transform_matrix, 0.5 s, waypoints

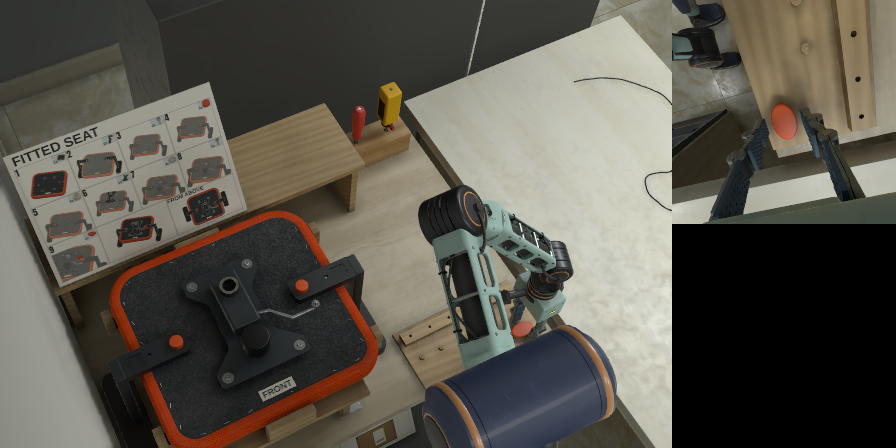R 309 -316 39, 0 0 -100, 100 0 0, 48. Base. Camera -265 526 1865, 46 -27 -84, -47 -88 3
matrix: -0.001 1.000 -0.005 0.309 1.000 0.001 0.002 -0.316 0.002 -0.005 -1.000 0.039; gripper: 0.048
base: 0.000 0.000 0.000

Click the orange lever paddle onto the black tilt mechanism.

matrix: 0.007 1.000 0.000 0.309 1.000 -0.007 0.006 -0.316 0.006 0.000 -1.000 0.037; gripper: 0.019
base: 0.000 0.000 -0.001
